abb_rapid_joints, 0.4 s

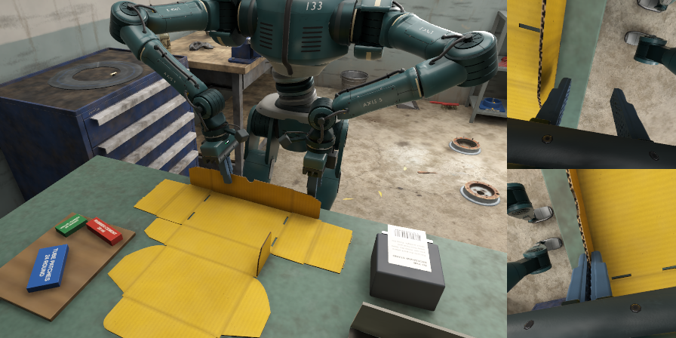R joints 95 29 -124 109 85 -47 -9, 394 -72 61, 2 21 -98, 100 -3 1, 3. L joints 91 40 -120 119 75 -65 -9, 351 154 57, 0 0 -100, -100 2 0, 50. Torso joints 451. Base. Camera 1086 275 592, -78 -31 -55, -37 93 0
T_ROB_R: MoveAbsJ [95.2,29.0,-123.8,109.0,85.5,-46.8,-8.8], vmax, fine, tool0;
T_ROB_R: g_MoveTo 2.6;
T_ROB_L: MoveAbsJ [90.7,40.3,-119.9,119.4,75.2,-64.6,-8.7], vmax, fine, tool0;
T_ROB_L: g_MoveTo 49.8;
Set_torso [451.0];
Set_base [0.0,0.0,0.0];

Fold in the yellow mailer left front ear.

T_ROB_R: MoveAbsJ [94.3,28.4,-124.1,108.0,85.6,-46.5,-9.8], vmax, fine, tool0;
T_ROB_R: g_MoveTo 0.0;
T_ROB_L: MoveAbsJ [90.4,39.9,-119.7,117.9,75.8,-64.4,-10.4], vmax, fine, tool0;
Set_base [-0.1,-0.1,0.0];
